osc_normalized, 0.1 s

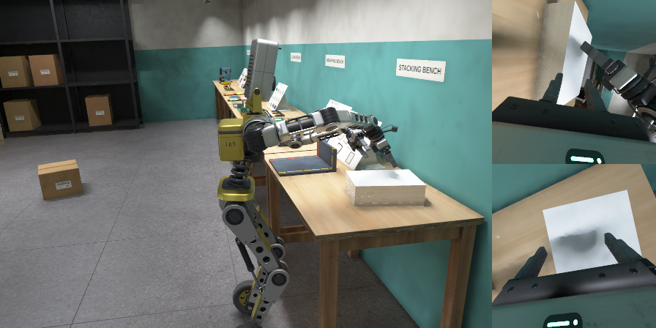R 660 -21 155, 49 -10 -87, -6 -100 8, 110. L 587 110 166, 30 -84 -45, -3 -48 88, 42. Base. Camera 53 -1713 700, -3 95 -30, 100 2 -4

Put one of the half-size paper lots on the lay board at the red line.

[-0.004, 0.019, -0.072, 0.000, -0.005, 0.009, -1.00, -0.006, 0.010, -0.007, 0.000, -0.007, 0.016, 0.24, 0.000, 0.000, 0.000]
